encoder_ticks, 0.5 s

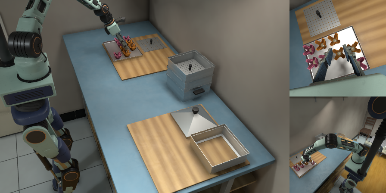R joints -62 58 -31 87 11 23 45, 577 359 913, 45 -5 -89, -10 -100 0, 43. Torso joints 446. Base. Camera 118 -1148 1822, 28 71 -65, 93 -37 0
1343,2710,1697,3033,2170,2305,2557,43,446,0,0,2048

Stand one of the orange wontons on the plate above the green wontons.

1367,2622,1682,3060,2168,2346,2489,40,445,0,0,2048
